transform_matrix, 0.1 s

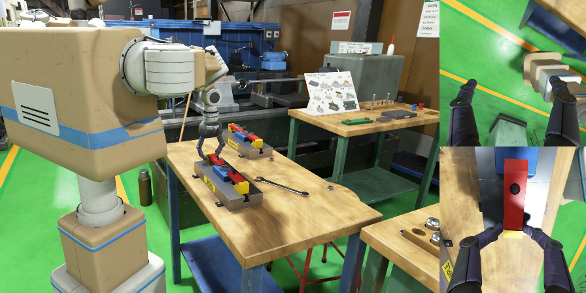R 460 -49 68, 0 0 -100, -87 50 0, 30, tips 0 -23 146, 0 23 147. L 324 400 221, 0 0 -100, 0 -100 0, 126, tips 0 75 146, 0 -74 147. Base. Camera -418 -716 520, 76 54 -35, 58 -81 1
right matrix: -0.497 -0.868 -0.002 0.460 -0.868 0.497 -0.005 -0.049 0.005 -0.001 -1.000 0.068; gripper: 0.030; thumb: 0.000 -0.023 0.146; index: 0.000 0.023 0.147
left matrix: 1.000 0.000 -0.001 0.324 0.000 -1.000 0.000 0.400 -0.001 0.000 -1.000 0.221; gripper: 0.126; thumb: 0.000 0.075 0.146; index: 0.000 -0.074 0.147
base: 0.000 0.000 0.000

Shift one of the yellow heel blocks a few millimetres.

right matrix: -0.497 -0.868 -0.002 0.460 -0.868 0.497 -0.005 -0.049 0.005 -0.001 -1.000 0.081; gripper: 0.041; thumb: 0.000 -0.031 0.146; index: 0.000 0.030 0.147
left matrix: 1.000 0.000 -0.001 0.325 0.000 -1.000 0.000 0.400 -0.001 0.000 -1.000 0.220
